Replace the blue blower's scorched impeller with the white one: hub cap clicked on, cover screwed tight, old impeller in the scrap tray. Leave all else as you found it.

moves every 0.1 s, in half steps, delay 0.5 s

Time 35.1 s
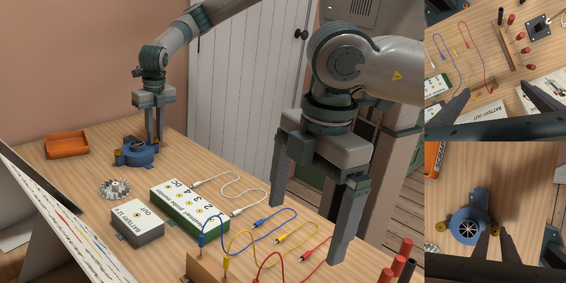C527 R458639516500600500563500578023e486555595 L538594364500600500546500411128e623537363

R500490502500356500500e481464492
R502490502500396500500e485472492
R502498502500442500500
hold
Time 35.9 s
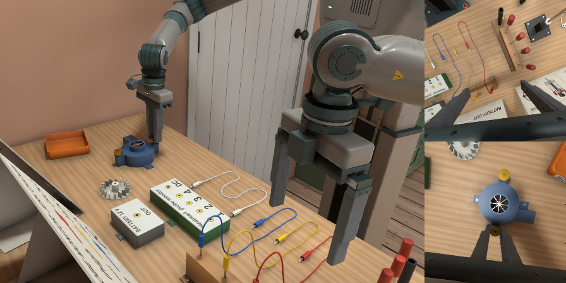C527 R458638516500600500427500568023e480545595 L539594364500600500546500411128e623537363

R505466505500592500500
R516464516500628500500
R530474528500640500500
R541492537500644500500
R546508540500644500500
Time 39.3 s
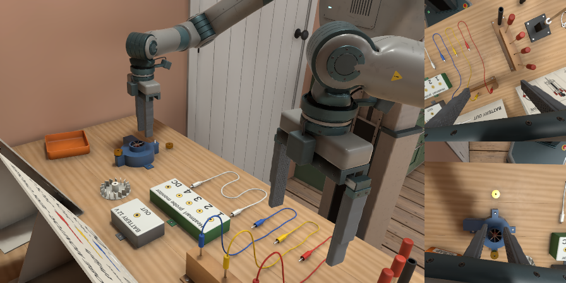C527 R448630507501600500545499411040e489564582 L538594364500600500546500411128e623537363

R491546495501572504500
R498536502
R499520504
R500510502500504502460
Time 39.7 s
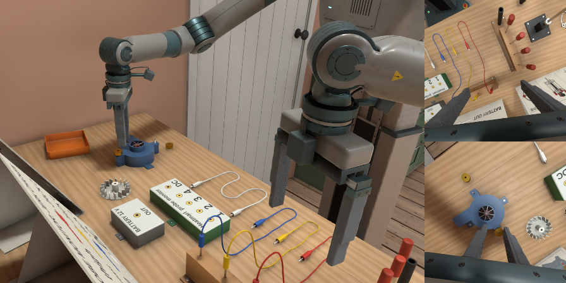C527 R435633495502600500489500401040e488563562 L538594364500600500546500411128e623537363

hold
hold
hold
hold
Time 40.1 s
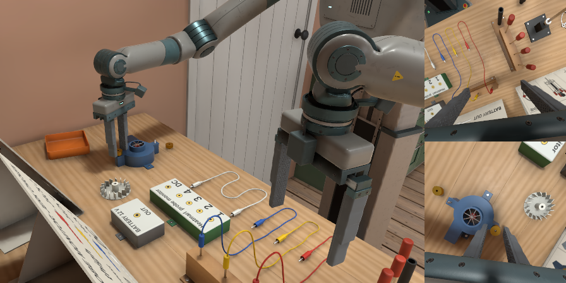C527 R434640494501600500458500409040e490565558 L539594364500600500546500411128e623537363

hold
R502500502500452500500
R502500502500406500500
R502500502500368500500
R502500502500356500500
R502500502500352500500
R502500502500352500500
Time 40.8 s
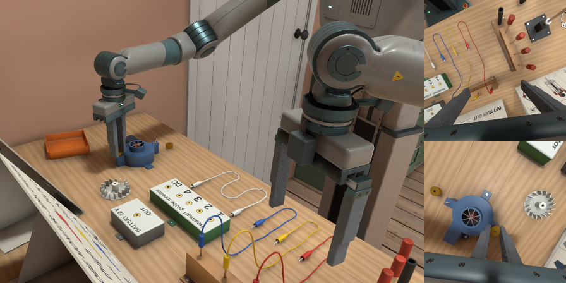C527 R434640494500600500458500409023e490565558 L539594364500600500546500411128e623537363

R502500502500352500500e480472503
R502500502500352500500
R502500502500350500500
R502500502500350500500
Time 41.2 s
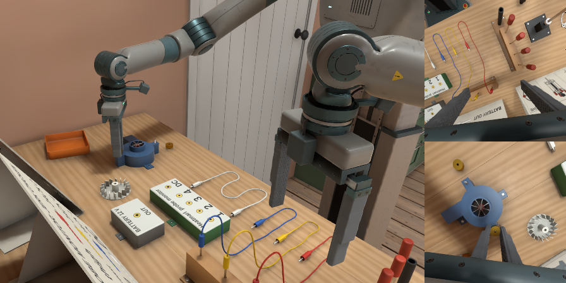C527 R434640494500600500527500404023e488562560 L539594364500600500546500411128e623537363

R502500502500350500500
R500500502500352500500
R500500502500352500500
R500500502500352500500
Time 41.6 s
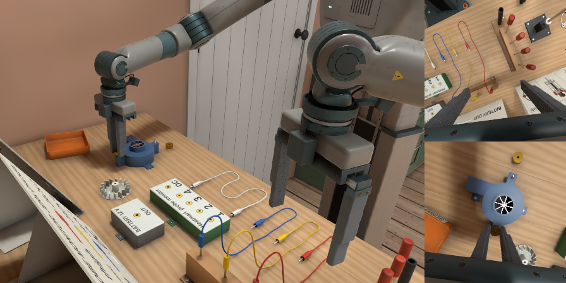C527 R434640494500600500585500447023e485559561 L539594364500600500546500411128e623537363

R500500502500352500500e487476496
R500500502500352500500
R500500502500350500500
R500500502500350500500
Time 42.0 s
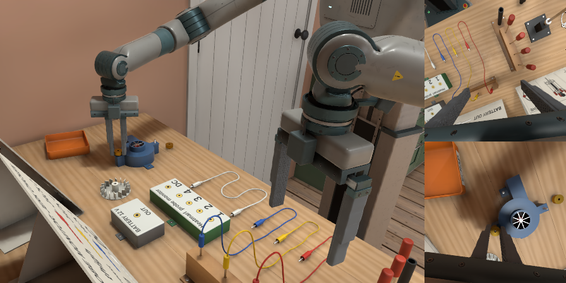C527 R434640494500600500593500538023e483554562 L539594364500600500546500411128e623537363

R500500502500350500500
R500500502500360500500
R500500502500398500500
R500500502500444500513
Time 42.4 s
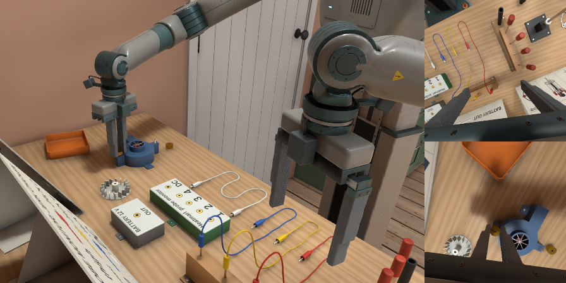C527 R434640494500600500543500590023e481552563 L539594364500600500546500411128e623537363

R500500502500478500500
hold
hold
hold
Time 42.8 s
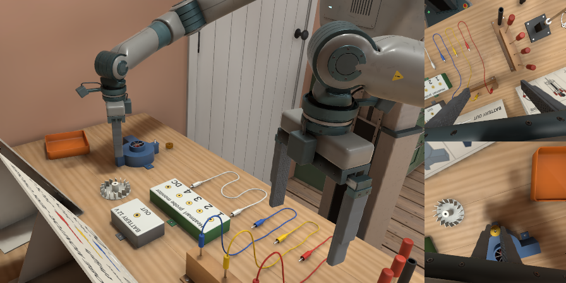C527 R434640494500600500462500593023e479549563 L539594364500600500546500411128e623537363

hold
hold
hold
R502498502500548500500
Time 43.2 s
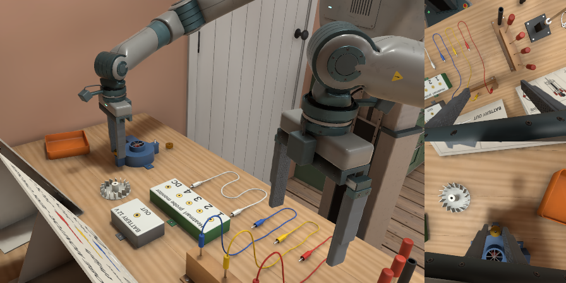C527 R434640494500600500440500580036e479548562 L539594364500600500546500411128e623537363

R502498502500596500500e503506492
R502498502500634500500
R500498502500646500500
R502498504500650500500
R502500504500652500500
R502498502500652502500
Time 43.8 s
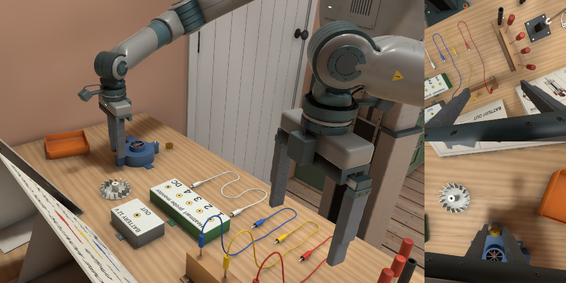C527 R434640494500600500450500587036e479549563 L539594364500600500546500411128e623537363

R502500502500652500500
R502498502500652500500e513516488
R500498502500652500500
R502498504500650500500
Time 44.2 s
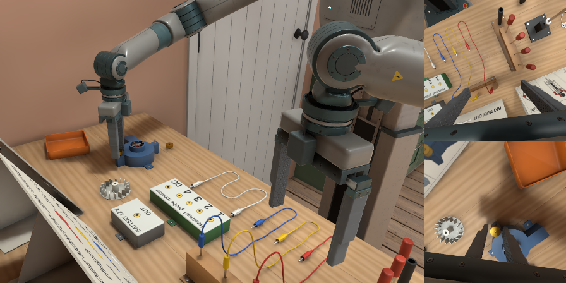C527 R434640494500600500529500596036e481552563 L539594364500600500546500411128e623537363

R501498504500650500500
R501498504500652500500
R502500504500652500500
R502498502500652500500e514520482
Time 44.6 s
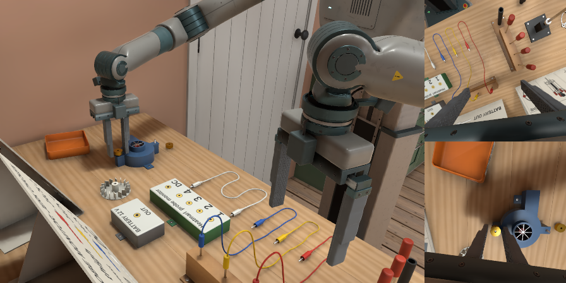C527 R434640494500600500587500550036e482554562 L539594364500600500546500411128e623537363

R502500502500652500500
R500498502500652500500
R502498502500652500500
R502498504500652500500
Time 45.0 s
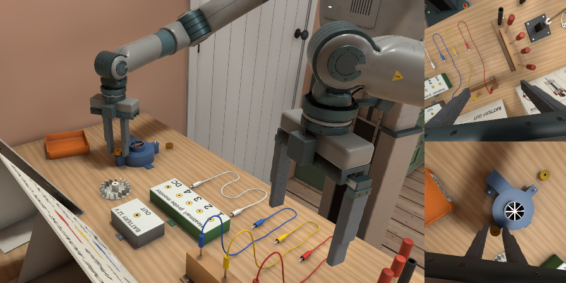C527 R434640494500600500590500457036e486559561 L539594364500600500546500411128e623537363

R502498502500652500500e517520478
R502500504500652500500
R500498502500652500500
R502498502500650500500
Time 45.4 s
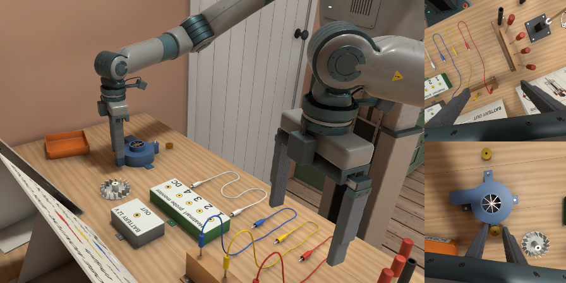C527 R434640494500600500526500404036e488563560 L539594364500600500546500411128e623537363

R500498502500650500500
R502498504500652500500e520518471
R502500504500644500500
R502500504500604500500
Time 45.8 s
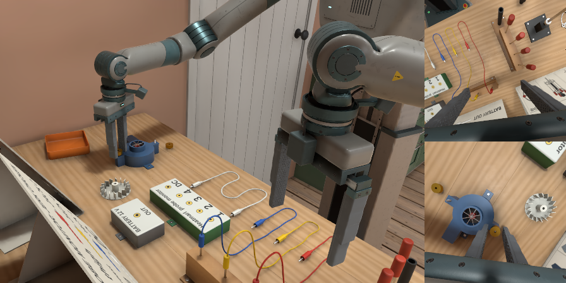C527 R434640494500600500453500412036e491566558 L539594364500600500546500411128e623537363

R500498502500558502464
hold
hold
hold
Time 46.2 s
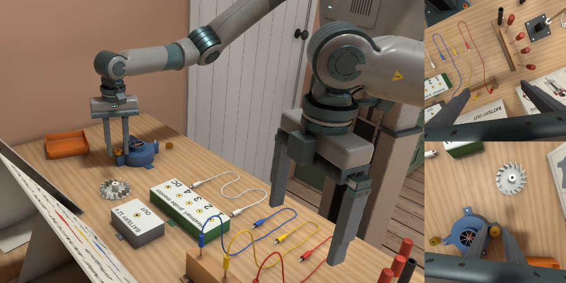C527 R434640494501600500401501488036e496571553 L539594364500600500546500411128e623537363

hold
hold
R502498502500452500500
R502498502500404500500
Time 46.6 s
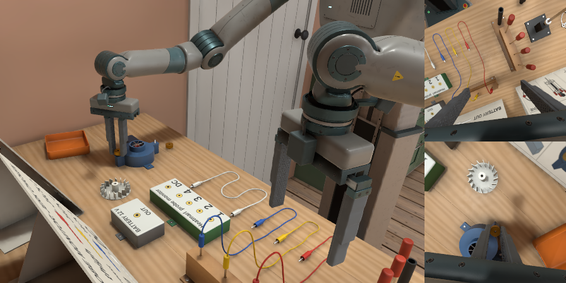C527 R434640494500600500403500523023e497572552 L539594364500600500546500411128e623537363

R500498502500366500500
R500498502500354500500e470470518
R501498504500350500500
R500498502500348500500
R500498502500348500500
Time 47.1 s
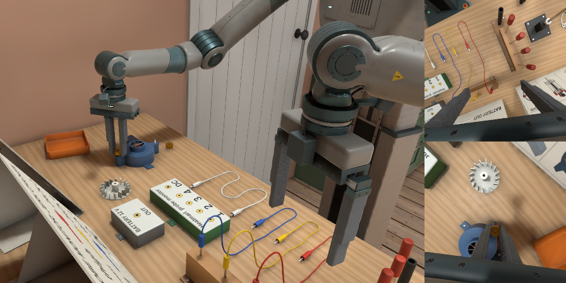C527 R434640494500600500401500512023e497572552 L539594364500600500546500411128e623537363

R500498502500348500500
R500498502500350500500
R500498502500348500500
R500498502500348500500e477470507
